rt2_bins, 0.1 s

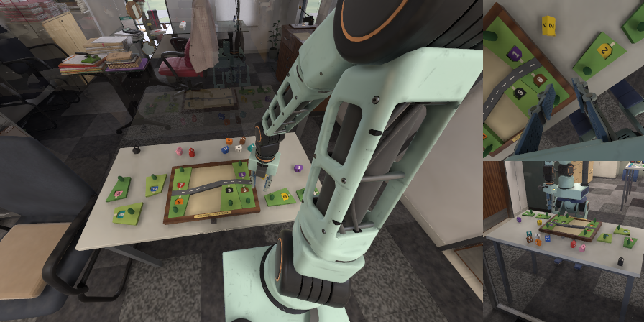R 341 9 828, 1 1 -100, -40 -91 -1, 38. Base. Camera -4 126 1412, 63 -8 -77, -12 -99 0

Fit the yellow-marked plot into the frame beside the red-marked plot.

0 130 118 127 129 127 152 185 128 128 128
